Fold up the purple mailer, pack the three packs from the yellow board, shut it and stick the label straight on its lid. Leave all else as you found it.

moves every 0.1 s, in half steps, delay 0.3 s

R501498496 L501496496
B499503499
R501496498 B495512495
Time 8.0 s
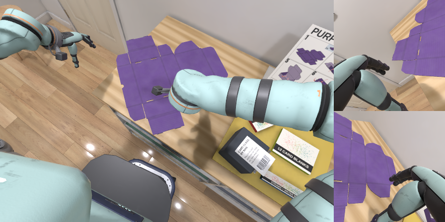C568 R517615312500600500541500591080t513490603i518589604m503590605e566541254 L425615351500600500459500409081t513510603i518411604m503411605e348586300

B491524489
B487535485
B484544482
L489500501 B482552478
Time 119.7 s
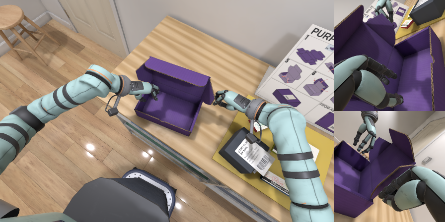C568 R543626309468590530436456563000t511540602i520540605m502543606e577604210 L481631316518598506406519472047t510490605i521431609m501429609e388621290

Rm500499500 L422444534498516499500t501501500e449448503
L426444542498516499500i499497499e458448506
L431448539500516500500m501500500e467454504
L457466522t501499501
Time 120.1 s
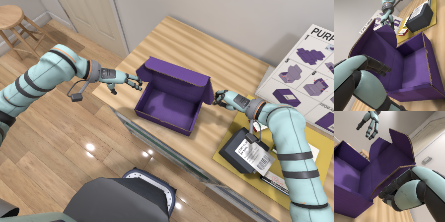C568 R543626309468590531436456563000t511540602i520540605m502543606e577604210 L463620320521598504403521485080t512508603i519417606m503414606e371612290

L486486506
Lt500499501
Rm501500499
hold
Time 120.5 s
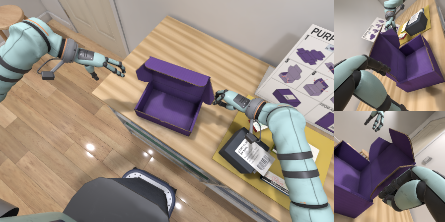C568 R543626309468590530436456563000t511540602i520540605m502543606e577604210 L451612327521598501402521494081t513509604i518416606m503413605e363603290

L499498497500502500500
R501496498m500499500
R503498497
R503498497
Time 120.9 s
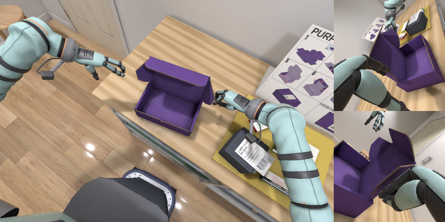C568 R543626309468590530436456563000t511540602i520540605m503543605e577604210 L451612327521598501402521494081t513508604i518415606m504413605e363602290

hold
hold
R523494474494512494500t499499500i501501500
R548490448485524487500t499490502i502507502m499507501
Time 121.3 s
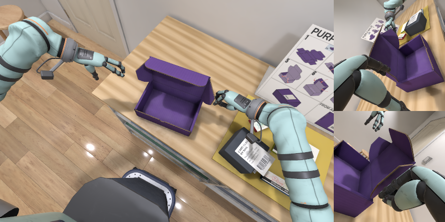C568 R543626309468590530436456563000t511540602i520540605m502543606e577604210 L451612327521598501402521495081t513508604i518415606m504413605e363602290

R555488438481528486500t499473503i502524504m498522503
R557490438481526486500t499463501i503536503m499528501
R554492442481526488500t500469500i500528501m501524499
R553492446480528490500t501482499m502515498
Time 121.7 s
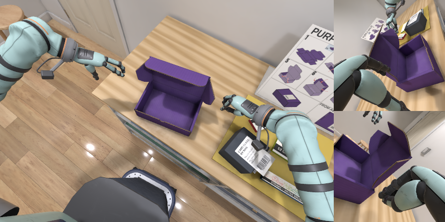C568 R550625302478594527442465573000t510536602i521542606m502546606e581600204 L451612327521598501402521495081t513508604i518415606m504413605e363602290

R550492449480528490500i497508497m502509498
R545494449482528492500t501498500i497505498
R541494450483528493500t501500500i497503498m501502499
R539496451483530495500
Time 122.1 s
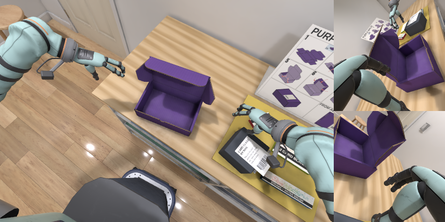C568 R563624289491598516457482588058t510503604i522573608m502573606e588588191 L451612327521598501402521494081t513508604i518415606m504413605e363602290

R541496450485532495500t501500500
R542496448489532496500
R542496446494532498500t501500501i499499500
R545498445496534499500
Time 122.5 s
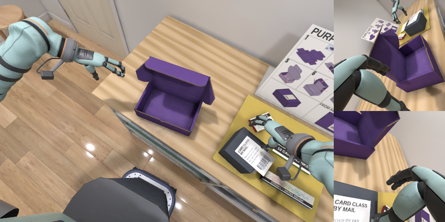C568 R573624278498600505478495597061t511502604i519577606m503576605e589578182 L451612327521598501402521495081t513508604i518415606m504413605e363602290

R548500442498534499500
R549506440500534500500
R549512438500536500500
R552514437500536500500
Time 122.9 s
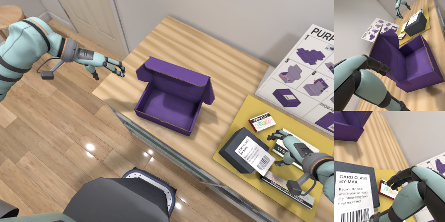C568 R583624266500600500503500600061t512502605i518576606m504576605e589569171 L451612327521598501402521495081t513508604i518415606m504413605e363602290

R552516435498536499500
R552518435498536499500
R552518435500534500500
R549516440500532500500
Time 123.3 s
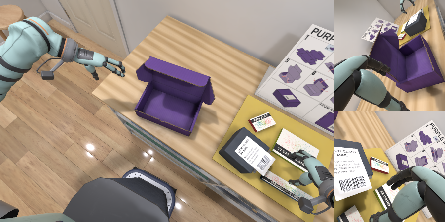C568 R594627252500600501531499595061t512502605i518576606m504576605e585558161 L451612327521598501402521495081t513508604i518415606m504413605e363602290

R529508463498520499500
R509500486
hold
hold
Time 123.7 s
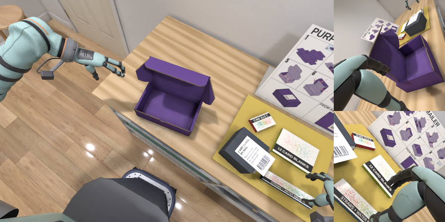C568 R605631239500600500553500585061t512502605i518576606m504576605e581549157 L451612327521598501402521495081t513508604i518415606m504413605e363602290

hold
hold
R496496499
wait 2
R496528501t500501500m500497500
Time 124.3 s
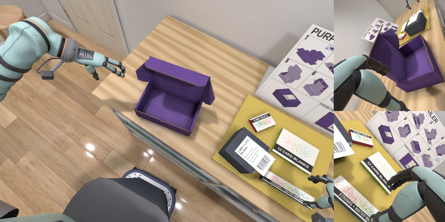C568 R606631238500600500554500584061t512502605i518576606m504576605e581548157 L451612327521598501402521495081t513508604i518415606m504413605e363602290

R496560501t501500500i500501500m500499500
R498568499t501505500i500498500m500498500
R498562499t500503500i500497500m500496500
R498556499t500503500
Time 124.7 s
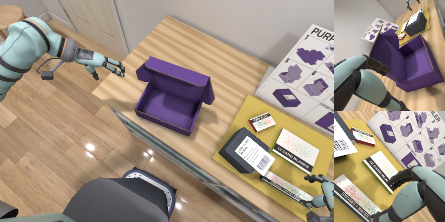C568 R605636239500600500554500584060t512503605i518576606m504575605e582550158 L451612327521598501402521494081t513508604i518415606m504413605e363602290

R496550499t500503500i500497500m500495500e508544507
R498532499i500497500
R498516499t500503500i500497500
R499506497t500503500i500497500
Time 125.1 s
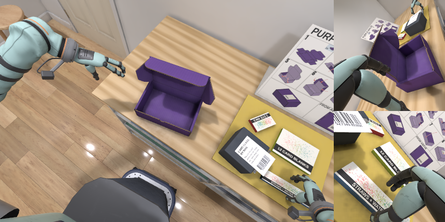C568 R605650239500600499554501584054t513506605i517573606m504572605e585563158 L451612327521598501402521495081t513508604i518415606m504413605e363602290

Ri500499500m500498500
Rt500500499m500499500
Rt500502500i500499500m500499500
Rt500507499i500495499m500497499
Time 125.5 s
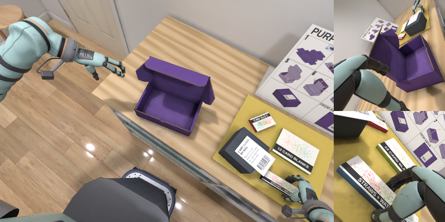C568 R605654239500600500554500584047t513509605i517570606m504569605e586567159 L451612327521598501402521495081t513508604i518415606m504413605e363602290

Rt500504500i500496500m500495500
Rt500508500i500492500m500490500
Rt500504500i500490500m500491500
Rt500499500i500495500m500501500
Rt500504499i500499499m500500499
Rt500511498i500498499m500499499
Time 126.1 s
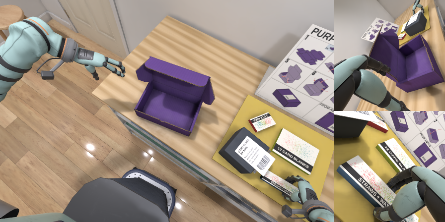C568 R605654239500600500554500584038t513514604i517565606m504564605e586567159 L451612327521598501402521494081t513508604i518415606m504413605e363602290

Rt501516497i500494498m500495499
Ri500492499
Ri500491499m500494499
hold
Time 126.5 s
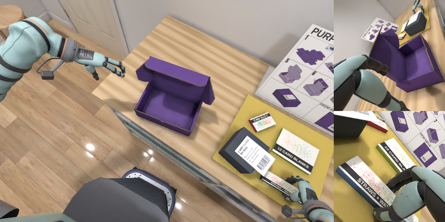C568 R605654239500600500554500584036t513514604i518563605m504563605e586567159 L451612327521598501402521494081t513508604i518415606m504413605e363602290

hold
hold
hold
hold
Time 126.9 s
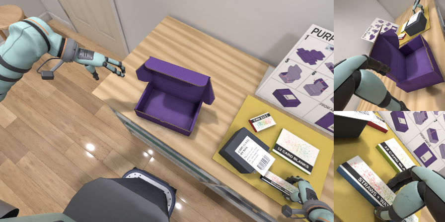C568 R605654239500600500554500584034t513515604i518563606m504563605e586567159 L451612327521598501402521495081t513508604i518415606m504413605e363602290

R498490499
R498478499
R498464499
R499452497
R499436497
R496424501
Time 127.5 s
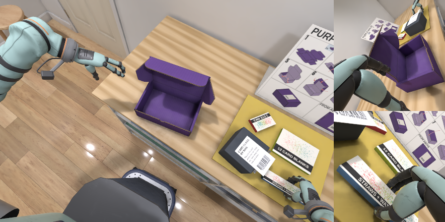C568 R605652239500600500554500584034t513515604i518563606m504563605e585566159 L451612327521598501402521494081t513508604i518415606m504413605e363602290

R482420509
R467422517500498500500
R449440528500496500500
R434462536500496500500
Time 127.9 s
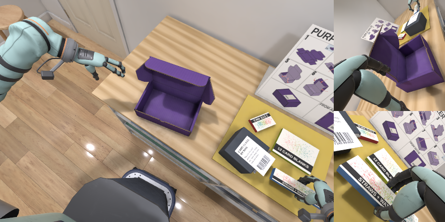C568 R604637239500600500554500584034t513515604i518563606m504563605e583555158 L451612327521598501402521495081t513508604i518415606m504413605e363602290

R421482544502496501500
R411496549502494501500
R406502550500494500500
R406502552499494502500
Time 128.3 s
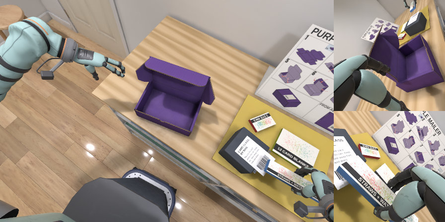C568 R592626246501600500552500586034t513515604i518563606m503563605e582550158 L451612327521598501402521494081t513508604i518415606m504413605e363602290

R406502552502494501500
R404504551502494501500
R404504551500494500500
R404502551500494500500
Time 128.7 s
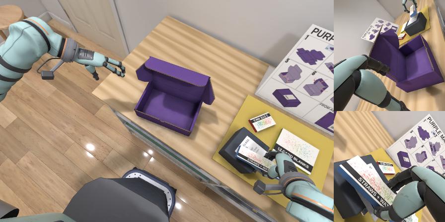C568 R572627258500600500548500588034t513515604i518563606m503563605e588567167 L451612327521598501402521494081t513508604i518415606m504413605e363602290

R406502550500494500500
R408504553500494500500
R411504556
R415506561502496501500
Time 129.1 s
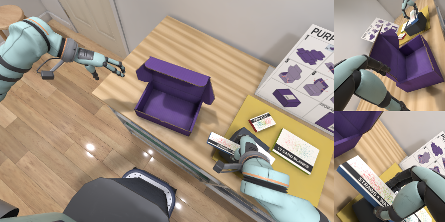C568 R551629270500600500544500590034t513515604i518563606m503563605e589585188 L451612327521598501402521494081t513508604i518415606m504413605e363602290

R422508567502496501500
R426508573500496500500
R430508576
R434510576502498501500
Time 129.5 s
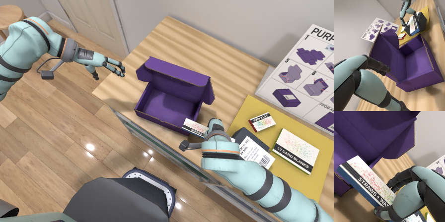C568 R531631284500600500541500591034t513515604i518563606m503563605e581594212 L451612327521598501402521494081t513508604i518415606m504413605e363602290

R437508574
R438506570
R440504565501498503500
R446508558
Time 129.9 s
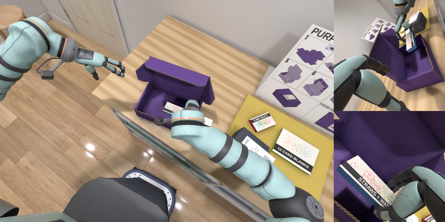C568 R516633301501600499539500592034t513515604i518563606m503563605e567598232 L451612327521598501402521494081t513508604i518415606m504413605e363602290

R473528544
R501552530e481514507
R512568514
R511572504
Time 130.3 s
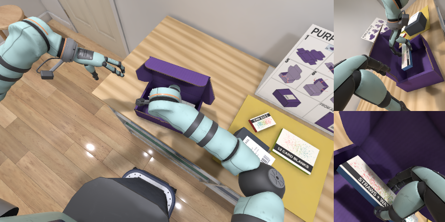C568 R502636316500600499538501592034t513515604i518563606m504563605e552599245 L451612327521598501402521494081t513508604i518415606m504413605e363602290

R507562498502500501500
R503544497t501510499i499493499m500495499
R501522496t500503500i500498500m500498500
Rt500499500i500501500m500501500
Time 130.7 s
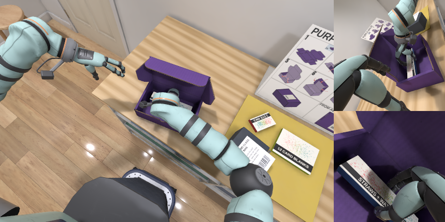C568 R504651319500600499539501592034t513515604i518563606m503563605e548603244 L451612327521598501402521494081t513508604i518415606m504413605e363602290

R501498498t500499500i500502500m500502500
Rt500499500i500502500m500502500
Rt500498500i500502500m500503500
Rt500496500i500503500m500504500
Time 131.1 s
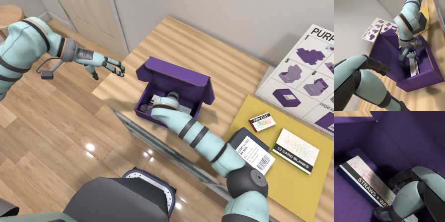C568 R504656319500600500538500592037t513513604i518564606m503564606e547606243 L451612327521598501402521494081t513508604i518415606m504413605e363602290

Rt500497500i500503500
Rt500499500i500503500
hold
hold
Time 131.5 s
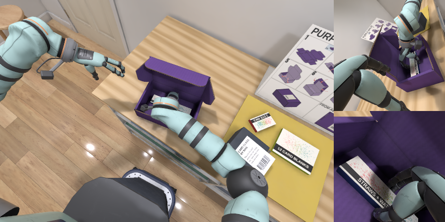C568 R503656319500600500538500592043t513511604i518566606m503567606e547606243 L451612327521598501402521494081t513508604i518415606m504413605e363603290

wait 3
Rm500501500
Rm500501499
hold
hold
Rm500501500
hold
R503496497
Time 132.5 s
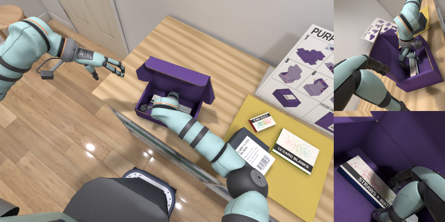C568 R504656319500600500539500592045t513511604i518569606m503569605e547606243 L451612327521598501402521494081t513508604i518415606m504413605e363603290

hold
R503496497
hold
Rm500500501
R501494498
R501476498
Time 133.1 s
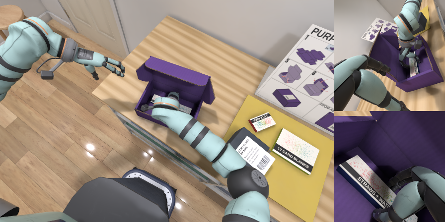C568 R504655319500600500538500592045t513511604i518569606m503569605e547606243 L451612327521598501402521494081t513508604i518415606m504413605e363603290

R501454496m500499500
R502436488e512472508
R503424478e519468506
R506426456e529476495
R512436435500502500500t500497500i500502500m500502500
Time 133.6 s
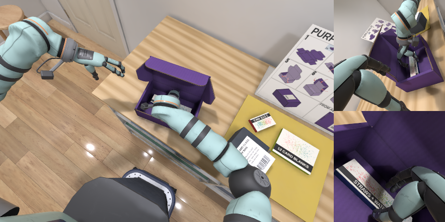C568 R504651319500600500539500592045t513511604i518569606m503569606e548605243 L451612327521598501402521494081t513508604i518415606m504413605e363603290

R539458424499508497500t500491500i500508500m500508500
R567480423497512495500t500486500i500513500m500513500
R579488424495514496500t500483500i500514500m500517500
R581490425495516496500t500482496i500517496m500518497
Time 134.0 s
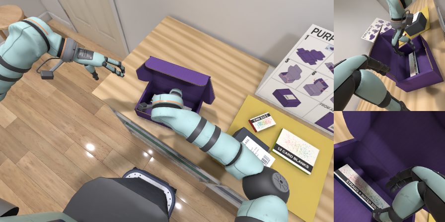C568 R505636310500600501539499592046t513510604i518569606m503569606e555600242 L451612327521598501402521495081t513508604i518415606m504413605e363602290

R581492429495518494500t500483494i500517493m500518494
R585492437495518494500t499496499i500506498m500502500
R588490455495520494500t500499499i500503498m500502500
R592490475494524494500t500496498i500506496m500504498
